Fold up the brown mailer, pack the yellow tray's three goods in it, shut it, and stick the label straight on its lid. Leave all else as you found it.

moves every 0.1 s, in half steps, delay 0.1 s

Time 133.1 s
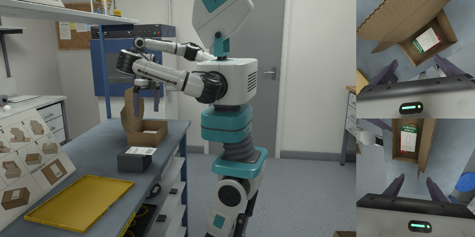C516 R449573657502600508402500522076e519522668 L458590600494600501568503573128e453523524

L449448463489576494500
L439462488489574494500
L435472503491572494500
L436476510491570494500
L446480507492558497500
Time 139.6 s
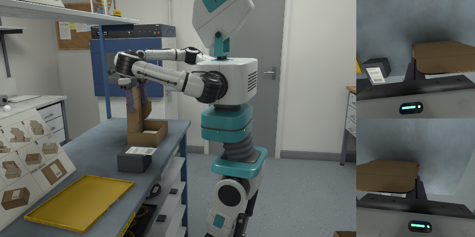C516 R452590649503600499531500595002e521527673 L441590599504600500512500599002e452525525

R534522493508504540500 L534524491509496542500
R535526496509502544500 L534526491509498544500
R533528495509500542500 L532528491509500544500
R529530497510500538500e557506536 L528528490508500540500
R525528498507500534500 L526528492506500536500
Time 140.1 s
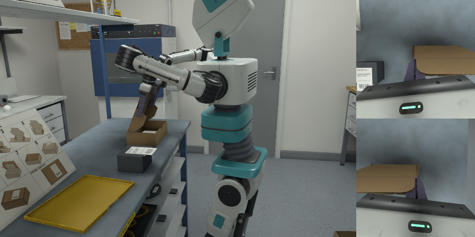C516 R461595646463593507534506594002e542526691 L450595597464593509509494599002e454518520

R523524498506500527500 L521524493505500529500e509486542
R516518499503500519500 L515518496505498521500
R510512500502500511500 L511510498504498511500
L505506497
L500502498500500500500
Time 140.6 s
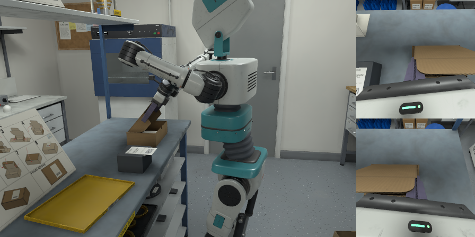C516 R466600645441580512531509595002e550530696 L455600596442580514511491599002e456516529

L500502498
hold
R500502500498502498540
R500502500498502498540
R502502500498500498540
R502502500498500498540
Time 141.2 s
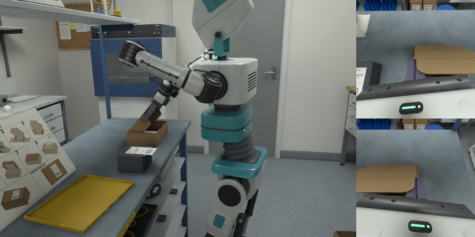C516 R466600645440579512531509594002e550530696 L455600596442580514511491599002e456516529

R500502500500500498538
hold
hold
hold
hold
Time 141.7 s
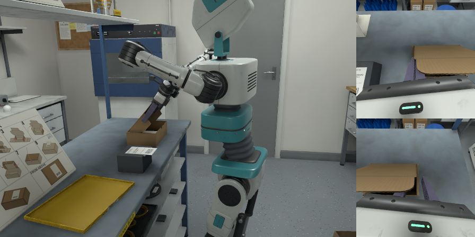C516 R466601645441580512531509595044e549530696 L455600596441580514511491599002e456516529

R500498498
R504494499
R515482496500498500500
R525470496
R536462500500498498500
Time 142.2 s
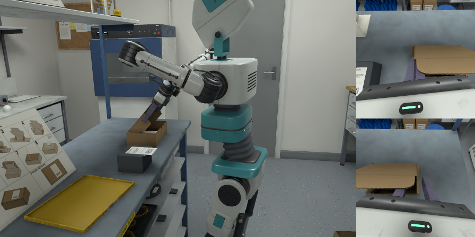C516 R468598645441580511531509595044e551530696 L455600596441580514511491599002e456516529

R546464506497498495500
R548484518481500491500e578504521
R542506527463506488500
R526516525448512485500
R507518517436514481500
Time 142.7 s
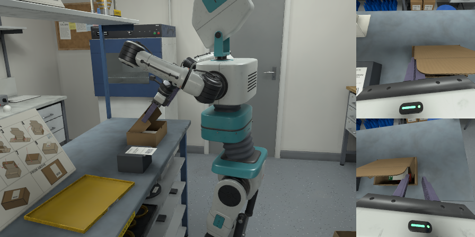C516 R479593649446584497534524591044e568530701 L455600596441580514511491599002e456516529

R490510511432516481500
R483504505430516482500
R481502503430516482500
R481500505430516480500
R481498503430516480500
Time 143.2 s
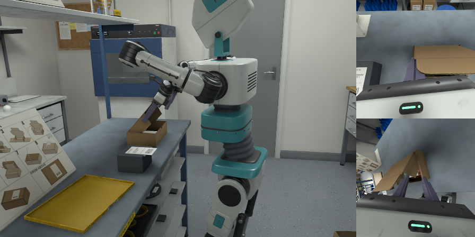C516 R476595651457576451553565554044e578541703 L455600596441580514511491599002e456516529

R479496503430516480500
R479494507430518482500
R477494506432518483500
R476498498442514484500e481558495
R474502484455510489500e479560492
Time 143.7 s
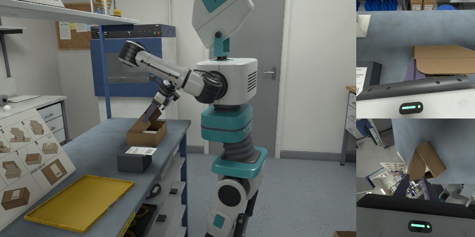C516 R470595653457540419570571499044e574552704 L455600596441580514511491599002e456516529

R475508469473506493500e477546492
R474512459e479534492
R475512455498502500500e481528493
R477514456e483528491
R479514458500500500500e481528491
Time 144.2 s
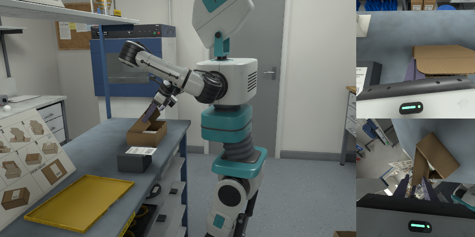C516 R464597645456528415573567484044e568564702 L455600595441580514511491599002e456516529

R480512462e481526491
R485510471e487520492
R491506482e493512495
Re498506498
R498500498
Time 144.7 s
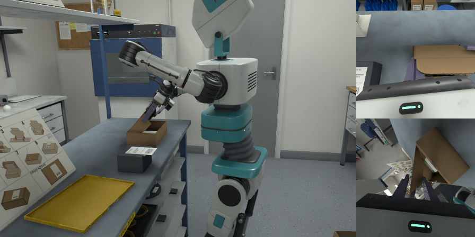C516 R460600637456528415573567484044e564570699 L455600595441580514511491599002e456516529

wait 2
R498500500500500500460
R496498499500500500460e498508498
R494498499500500500460e499512496
R494498501e499510496
R494498501500502500460e496506497
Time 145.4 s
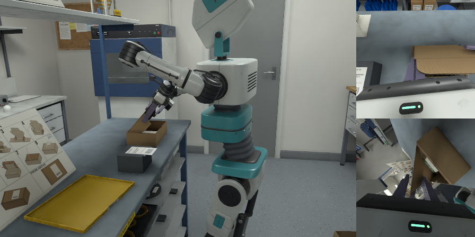C516 R459599637456528415573567484044e563572699 L455600595441580514511491599002e456516529

R494498499500500500478e497510495
R496506499e499512496
R496504499e501514496
hold
hold
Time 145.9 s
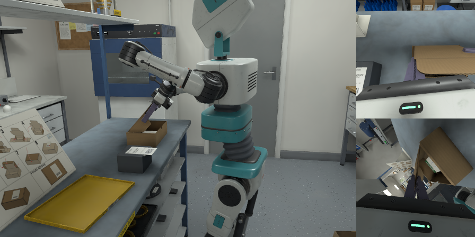C516 R458598637457529415573567485008e562573698 L455600595441580514511491599002e456516529

hold
hold
hold
L502500500500500498512
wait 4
L500500502
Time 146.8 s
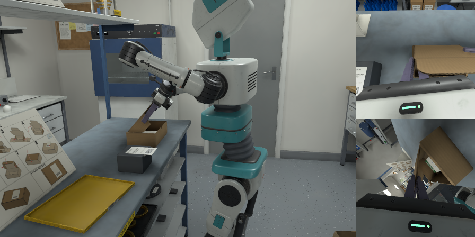C516 R458598637457529415573567485008e562574698 L455600595442580514511491599015e456516529

L502496500500500500500
L508490499498502502500
L519476497496506501500
L532460493494508501500
L548448492494510499500
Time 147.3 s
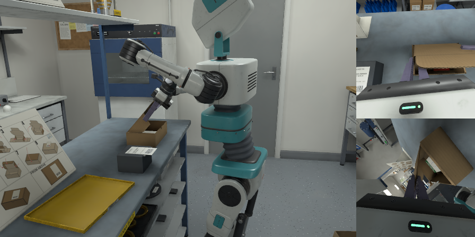C516 R458598637457528415573567485008e562574698 L458597595441580514514493599015e457514529

R498506500 L564442494494508499500e525456508
L577440499497506495500e532452515
L590438505499504492500
L586440520502504486500
L568440544505506481500
